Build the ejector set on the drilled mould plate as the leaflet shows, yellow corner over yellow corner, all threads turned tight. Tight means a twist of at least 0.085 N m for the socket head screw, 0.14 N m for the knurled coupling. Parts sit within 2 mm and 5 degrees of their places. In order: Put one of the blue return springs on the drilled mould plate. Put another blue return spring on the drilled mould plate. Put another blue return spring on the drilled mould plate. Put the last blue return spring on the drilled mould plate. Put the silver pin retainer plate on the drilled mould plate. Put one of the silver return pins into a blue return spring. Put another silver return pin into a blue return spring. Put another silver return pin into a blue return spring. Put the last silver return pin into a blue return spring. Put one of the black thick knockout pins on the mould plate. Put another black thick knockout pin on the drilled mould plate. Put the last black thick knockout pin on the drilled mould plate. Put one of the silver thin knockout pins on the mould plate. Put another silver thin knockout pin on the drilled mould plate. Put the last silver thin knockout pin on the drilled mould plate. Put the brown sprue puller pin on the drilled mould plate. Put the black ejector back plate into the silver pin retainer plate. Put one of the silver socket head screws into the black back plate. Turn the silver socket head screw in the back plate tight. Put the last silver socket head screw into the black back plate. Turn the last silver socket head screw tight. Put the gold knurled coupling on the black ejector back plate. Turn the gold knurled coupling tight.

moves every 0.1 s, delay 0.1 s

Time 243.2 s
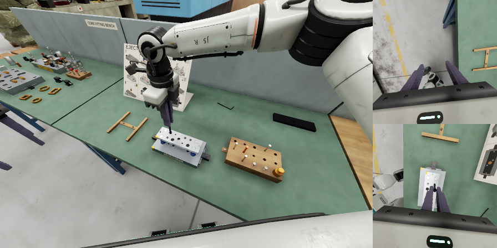C549 R482590331501600502540498592011e552509306 L381583295500600500540500592072e362534224 E493549

hold
hold
R500508500
R500516500
R500519501
R500518500
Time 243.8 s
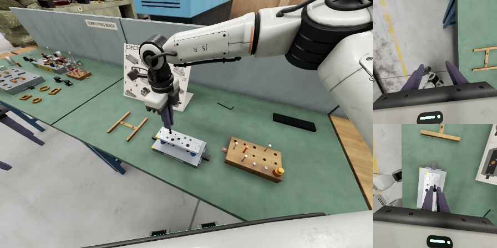C549 R482596331501600501540498592011e551512307 L381583295500600500540500592072e362534224 E493549

R500519500
R500518500
R500514500
R500510500500500501510
R500505500500500500508
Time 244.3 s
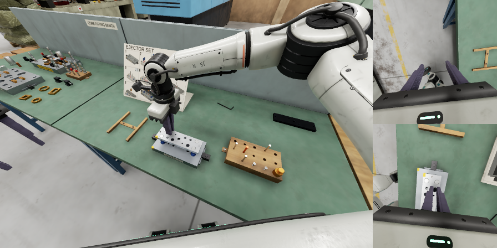C549 R482604331501600502540498592011e551516308 L381583295500600500540500592072e362534224 E493549

hold
hold
hold
hold
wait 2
R502489500500500500504
